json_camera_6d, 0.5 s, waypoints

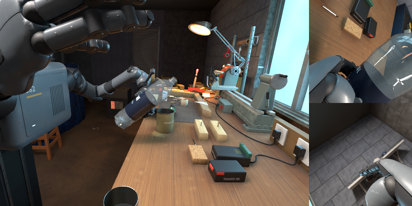R -52 -96 204, 82 -27 51, 47 -19 -86, 96, tips 17 -13 122, 29 106 124, 6 107 125, -18 107 121. L -50 1 756, -31 29 -91, -58 -81 -6, 80, tips 15 -3 124, 28 -100 125, 6 -98 125, -17 -98 121. Camera 428, 4 -96 -27
{"right": {"position": [-0.052, -0.096, 0.204], "rotation": [-0.329, -0.944, 0.030, 0.475, -0.193, -0.859], "gripper": 0.096, "thumb": [0.017, -0.013, 0.122], "index": [0.029, 0.106, 0.124], "middle": [0.006, 0.107, 0.125], "ring": [-0.018, 0.107, 0.121]}, "left": {"position": [-0.050, 0.001, 0.756], "rotation": [0.751, -0.511, -0.418, -0.584, -0.809, -0.061], "gripper": 0.080, "thumb": [0.015, -0.003, 0.124], "index": [0.028, -0.100, 0.125], "middle": [0.006, -0.098, 0.125], "ring": [-0.017, -0.098, 0.121]}}

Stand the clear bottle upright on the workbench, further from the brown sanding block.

{"right": {"position": [-0.052, -0.096, 0.204], "rotation": [-0.330, -0.943, 0.029, 0.475, -0.193, -0.859], "gripper": 0.096, "thumb": [0.017, -0.013, 0.122], "index": [0.029, 0.106, 0.124], "middle": [0.006, 0.107, 0.125], "ring": [-0.018, 0.107, 0.121]}, "left": {"position": [0.010, 0.041, 0.635], "rotation": [0.311, -0.808, -0.501, -0.822, -0.493, 0.285], "gripper": 0.065, "thumb": [0.018, -0.029, 0.124], "index": [0.027, -0.086, 0.128], "middle": [0.006, -0.086, 0.125], "ring": [-0.017, -0.095, 0.121]}}
